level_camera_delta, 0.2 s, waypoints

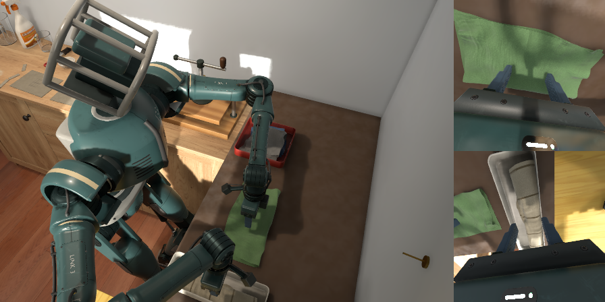R -17 897 338, 0 100 1, -32 1 -95, 50. L 87 973 585, 1 100 1, 33 -1 94, 70. Base. Camera 1017, 0 75 66, 100 -1 0

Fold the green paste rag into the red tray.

R500500491500500500500 L500504499500500500500 B500500500
